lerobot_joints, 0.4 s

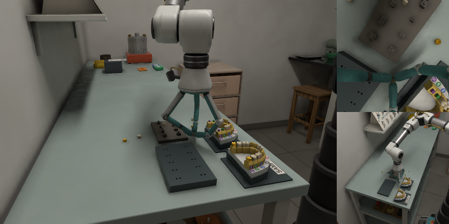R joints 95 27 -117 100 -91 64 64, 451 -36 5, 0 0 -100, -99 -15 0, 7, tips 0 -8 166, 9 5 168, -10 6 167. Torso joints 398. Base. Camera 606 518 311, -15 -92 -36, -99 16 -1
{"j1.pos": 95.4, "j2.pos": 26.8, "j3.pos": -117.1, "j4.pos": 100.0, "j5.pos": -90.7, "j6.pos": 64.4, "j7.pos": 64.0, "grip.pos": 4, "thumb_x.pos": 0.0, "thumb_y.pos": -8.4, "thumb_z.pos": 166.5, "index_x.pos": 8.6, "index_y.pos": 4.9, "index_z.pos": 167.8, "middle_x.pos": -9.5, "middle_y.pos": 5.7, "middle_z.pos": 167.3, "t1.pos": 398.0, "forward.pos": 0.0, "left.pos": 0.0, "turn_left.pos": 0.0}

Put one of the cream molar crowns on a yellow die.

{"j1.pos": 99.4, "j2.pos": 29.9, "j3.pos": -116.9, "j4.pos": 106.8, "j5.pos": -89.2, "j6.pos": 66.4, "j7.pos": 73.1, "grip.pos": 0, "thumb_x.pos": 0.0, "thumb_y.pos": -5.2, "thumb_z.pos": 165.1, "index_x.pos": 2.8, "index_y.pos": 2.6, "index_z.pos": 164.9, "middle_x.pos": -3.8, "middle_y.pos": 3.0, "middle_z.pos": 164.4, "t1.pos": 400.9, "forward.pos": 0.0, "left.pos": 0.0, "turn_left.pos": 0.0}
